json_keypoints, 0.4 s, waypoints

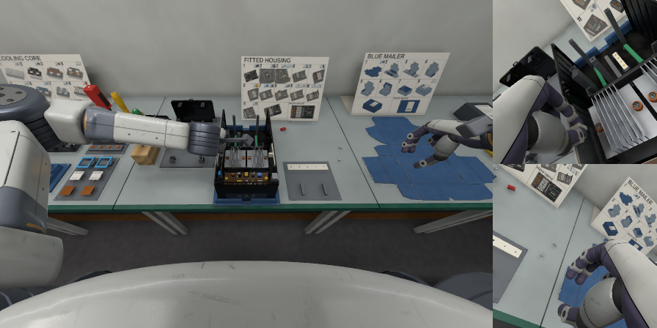R 390 -429 276, 1 -1 -100, 100 -9 1, 33, tips 15 23 124, 24 71 126, 7 71 125, -10 40 66, -21 39 59. L 513 90 143, 7 2 -100, -100 -4 -7, 0, tips 15 -39 125, 16 -56 126, 6 -45 66, -10 -42 59, -22 -41 53. Base. Head 0 54. Camera 122 0 613, 58 0 -81, 0 -100 0
{"right": {"points": [388.9, -428.5, 396.4, 363.2, -426.9, 276.2, 416.2, -431.5, 276.6], "thumb": [14.9, 22.7, 124.5], "index": [23.9, 70.6, 125.6], "middle": [6.6, 71.1, 125.1], "ring": [-10.0, 39.9, 65.7], "little": [-21.3, 39.0, 59.1]}, "left": {"points": [504.4, 88.1, 262.5, 503.2, 90.0, 142.1, 523.1, 90.7, 143.6], "thumb": [15.0, -39.2, 124.6], "index": [16.0, -55.7, 125.9], "middle": [6.3, -44.6, 65.7], "ring": [-10.3, -41.8, 58.9], "little": [-21.5, -41.0, 53.3]}, "base": [0.0, 0.0, 0.000], "head": [0.001, 0.949]}

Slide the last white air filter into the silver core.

{"right": {"points": [389.0, -428.7, 397.8, 363.5, -427.2, 277.6, 416.4, -431.8, 278.0], "thumb": [14.9, 22.8, 124.5], "index": [23.9, 70.5, 125.6], "middle": [6.6, 71.0, 125.1], "ring": [-10.1, 40.7, 64.7], "little": [-21.0, 39.0, 59.2]}, "left": {"points": [504.7, 87.7, 250.0, 503.6, 89.5, 129.6, 523.5, 90.2, 131.1], "thumb": [16.0, -46.3, 122.4], "index": [17.1, -47.9, 123.4], "middle": [6.3, -44.5, 65.5], "ring": [-9.5, -41.3, 59.3], "little": [-21.0, -41.0, 53.2]}, "base": [0.0, -0.7, 0.000], "head": [0.001, 0.948]}
